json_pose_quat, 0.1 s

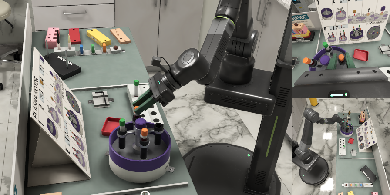R 305 629 183, 65 38 -66, 50 -87 0, 26. Base. Camera -34 1623 932, 25 -79 -56, -95 -32 4
{"arm": {"position": [0.305, 0.629, 0.183], "rotation": [0.106, -0.879, -0.235, -0.400], "gripper": 0.026}, "base": [0.000, 0.000, 0.000]}

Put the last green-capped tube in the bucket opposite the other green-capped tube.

{"arm": {"position": [0.302, 0.627, 0.194]}}
